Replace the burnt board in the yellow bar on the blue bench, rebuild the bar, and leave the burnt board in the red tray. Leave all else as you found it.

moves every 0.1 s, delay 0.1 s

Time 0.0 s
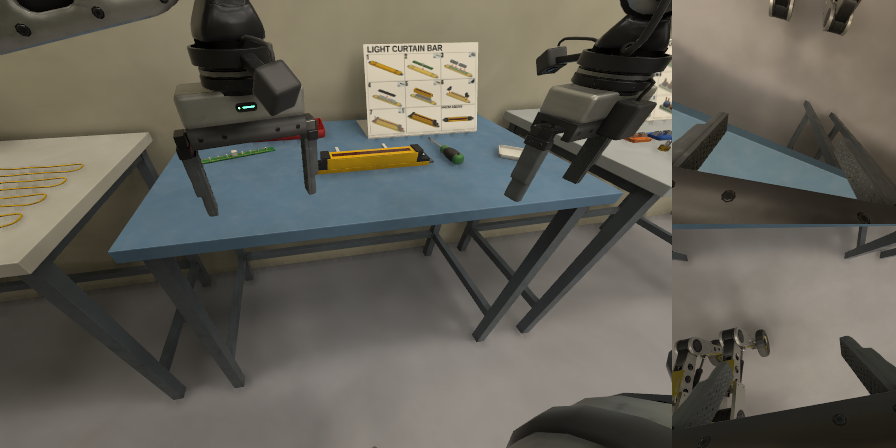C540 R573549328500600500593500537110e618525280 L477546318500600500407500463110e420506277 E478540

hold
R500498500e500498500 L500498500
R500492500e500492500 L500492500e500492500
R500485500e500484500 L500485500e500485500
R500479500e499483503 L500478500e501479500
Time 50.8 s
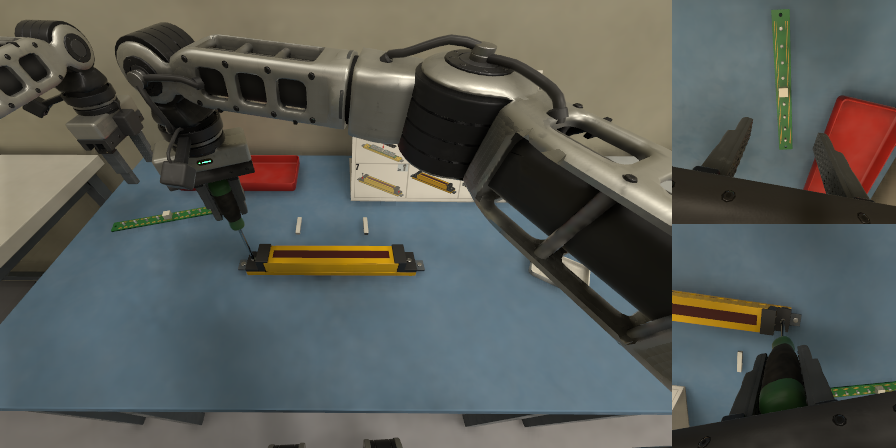C549 R456577325500600501422501437029e525525304 L400582362500600500502500600063e395531290 E498549

R500501499499442500500
R500501498499442500500
R501501498499443500500
R501501499499443500500
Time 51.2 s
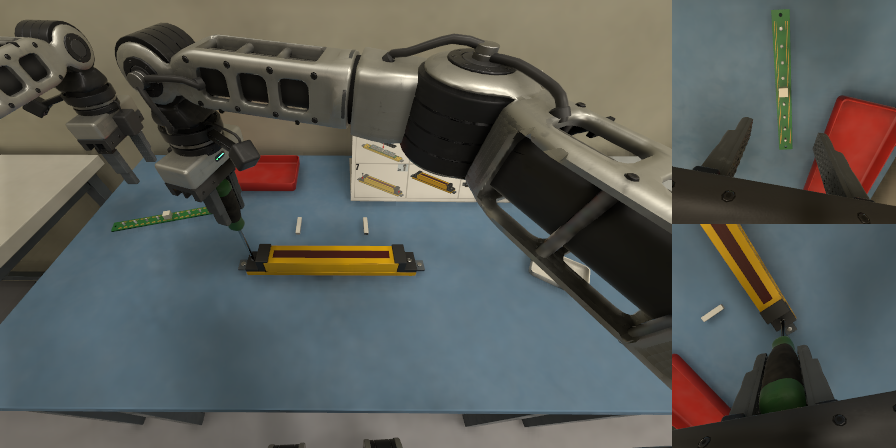C549 R456577325500600501498501400029e526525304 L400582362500600500502500600063e395531290 E498549

R501501499499442500500
R502501499499442500500
R502501499499442500500
R502500500499442500500
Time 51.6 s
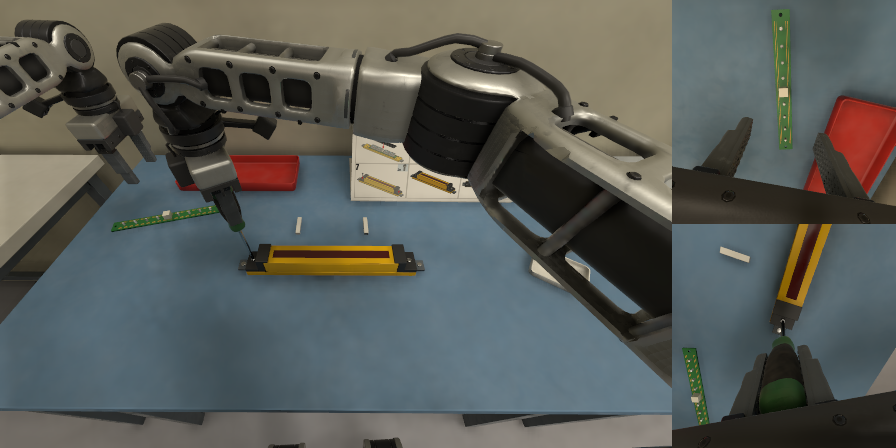C549 R457577325500600501567501426029e527525305 L400582362500600500502500600063e395531290 E498549

R501500500499443500500
R501500501499443499500
R501500501500447499500
R501498500500468500500
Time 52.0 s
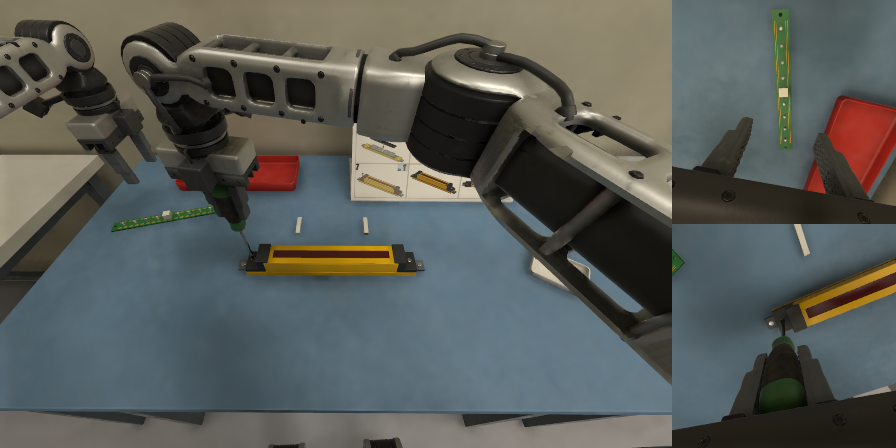C549 R457577325500600500599500511029e527525305 L400582362500600500502500600063e395531290 E498549

R501495500
R500494500499500499500
R499497500500505499500
R499499499500525500500
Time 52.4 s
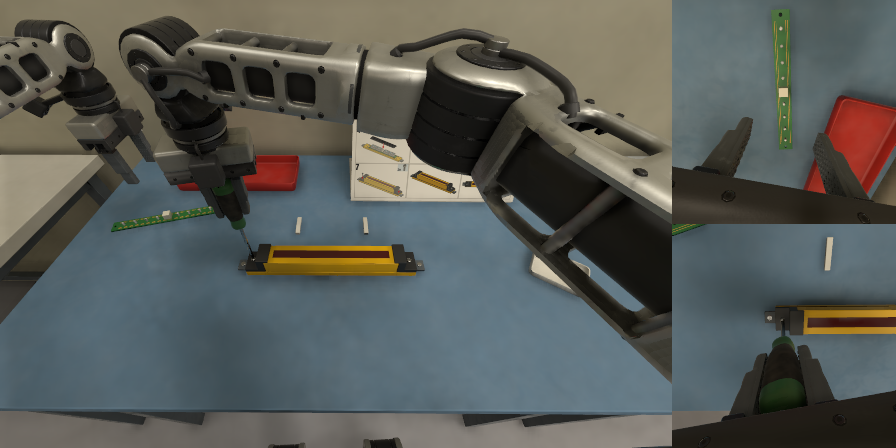C549 R458575325500600499598500519029e526524304 L400582362500600500502500600063e395531290 E498549

R499499499500546500500
R499499499500555500500
R499500499501556500500e501502500
R499500499501557500500
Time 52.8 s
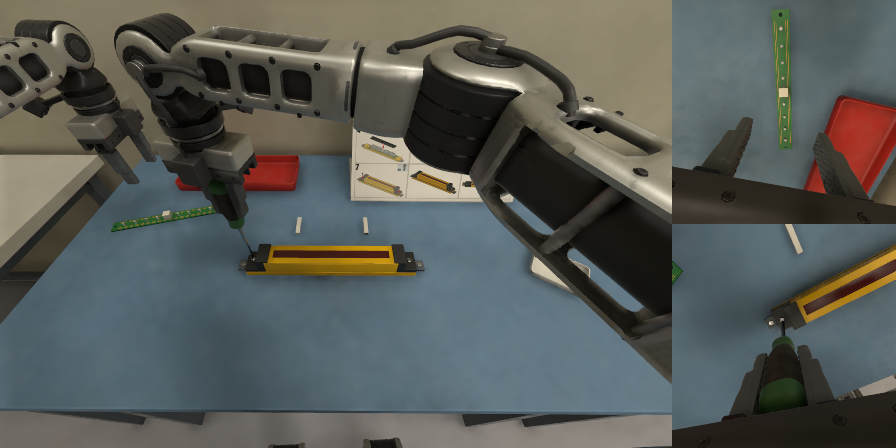C549 R457575325500600500583500445029e526524304 L400582362500600500502500600063e395531290 E498549

R499500500500557500500
R498500500500557500500
R498500500500557500500
R499500501501557500500
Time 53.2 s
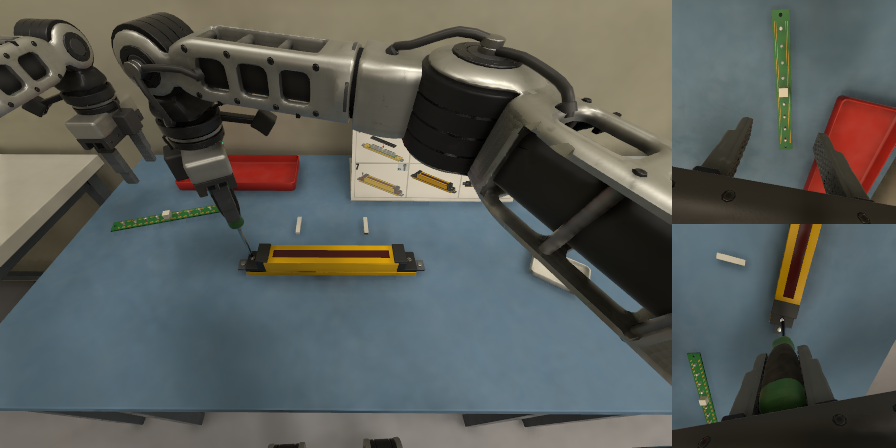C549 R456575324500600500523500403029e526524304 L400582362500600500502500600063e395531290 E498549

R500500501501557500500
R499499501500557500500
R499499502500557500500
R500500502500557500500
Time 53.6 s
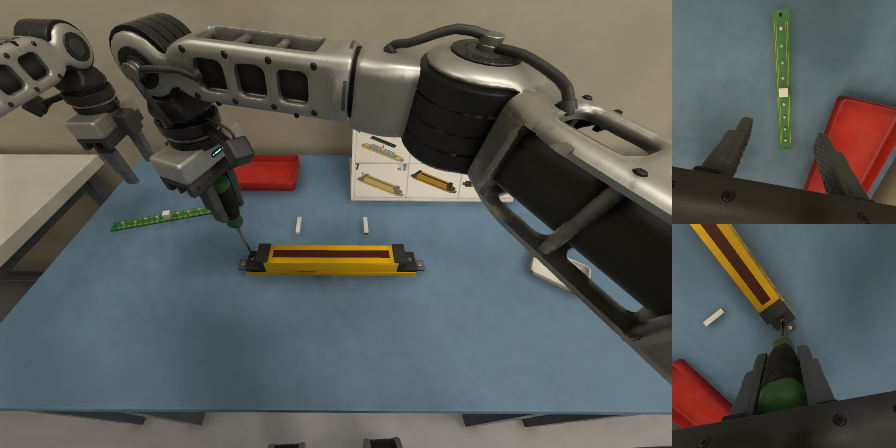C549 R456575325500600500441500419029e525524304 L400582362500600500502500600063e395531290 E498549

R500500501500557500500e500503500
R501500501500557500500
R501500501500557500500
R501500501501558500500
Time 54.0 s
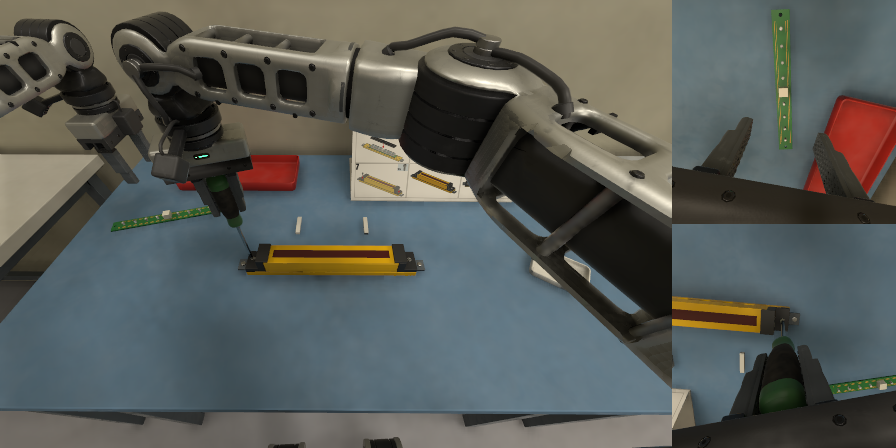C549 R456575325500600500400500491029e525524304 L400582362500600500502500600063e395531290 E498549

R501500501500558499500
R501500501500557500500
R501499500500557500500
R502499500500557500500
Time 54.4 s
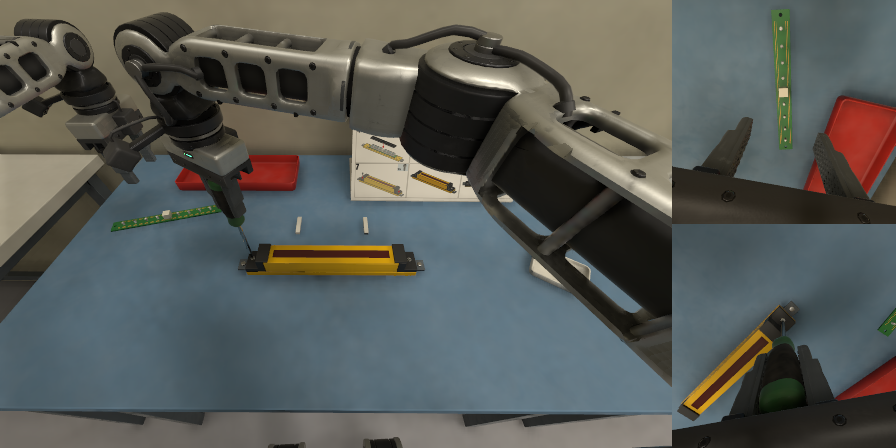C549 R457575326500600500429500570029e526524304 L400582362500600500502500600063e395531290 E498549

R502500500500553500500
R501500500500533500500
R500500500500512500500
hold
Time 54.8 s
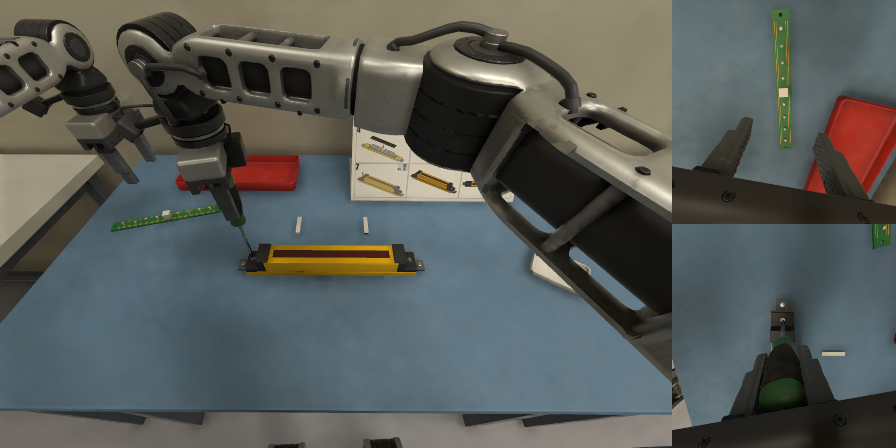C549 R457575326500600500483500598029e526523304 L400582362500600500502500600063e395531290 E498549

hold
R500502500500500500500
R500505500
R500505500
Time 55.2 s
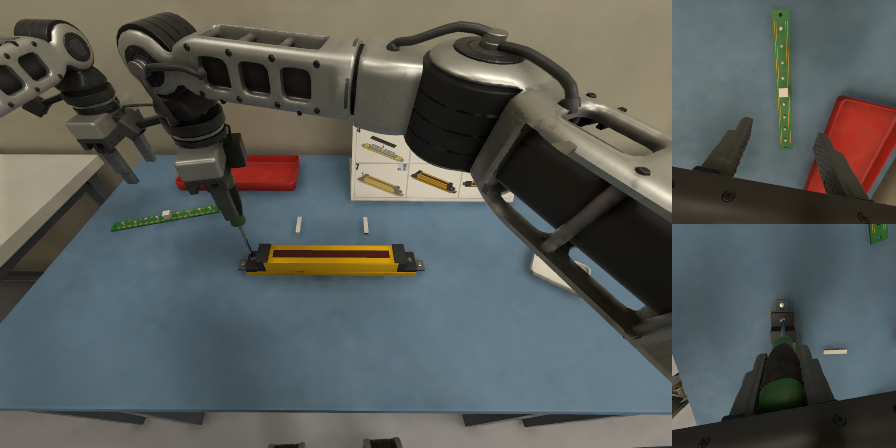C549 R457576326500600500484500599029e526524304 L400582362500600500502500600063e395531290 E498549

R500503500500496500500
R499501500500476500500
R499501500500455500500
R498501500500445500500
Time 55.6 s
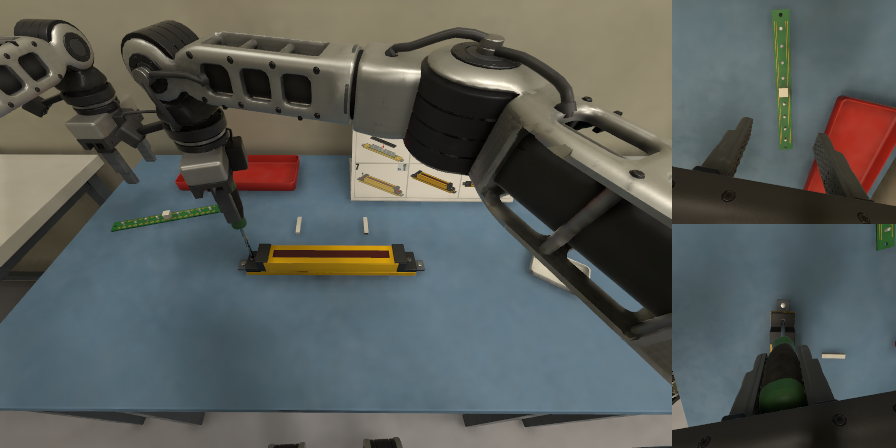C549 R457577326500600500460500592029e526524304 L400582362500600500502500600063e395531290 E498549

R498501500500442500500
R498501500500442500500
R499501499499443501500
R499501499499443501500
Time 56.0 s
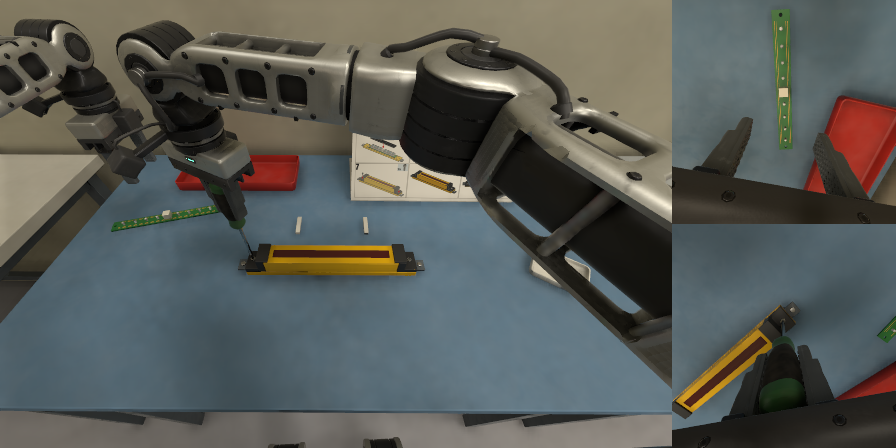C549 R456576326501600500404501529029e525524304 L400582362500600500502500600063e395531290 E498549

R499501498500442500500
R499501498500442500500
R499501498499442500500
R500501499499442500500
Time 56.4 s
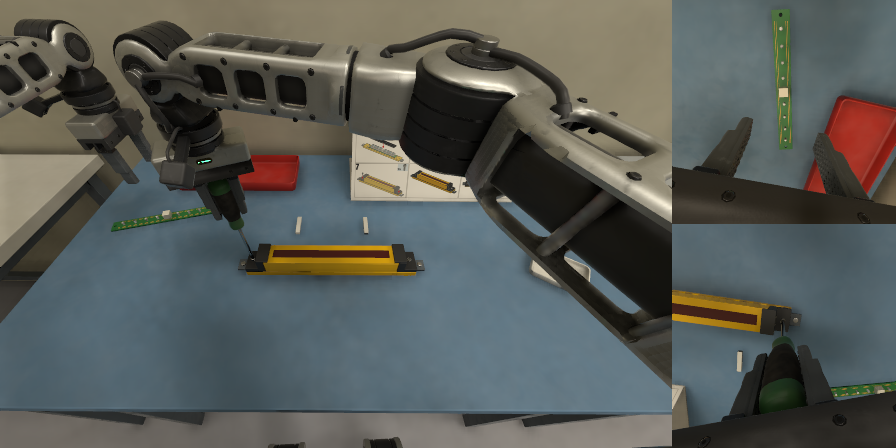C549 R456576325500600501416501446029e525524304 L400582362500600500502500600063e395531290 E498549

R500501498499442501500
R501501498499443501500
R501501498499443500500
R501501499499442500500
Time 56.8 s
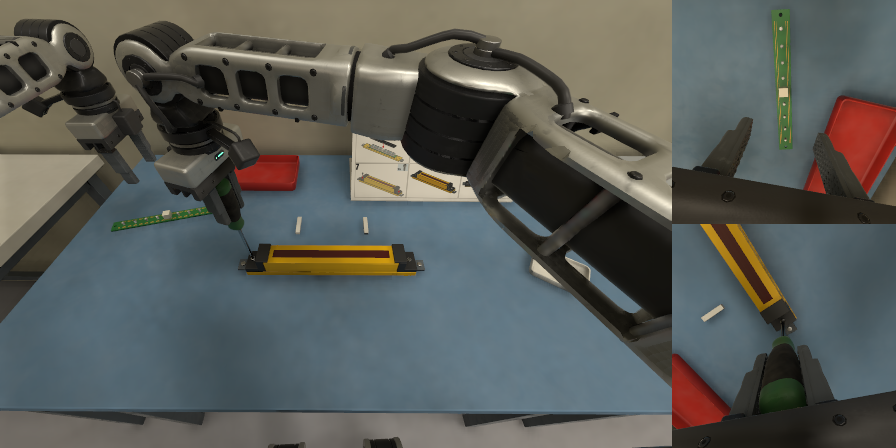C549 R456576325500600501487501401029e526525304 L400582362500600500502500600063e395531290 E498549

R501501499499442500500
R501501499499443500500
R501501499499442500500
R501501500499442500500
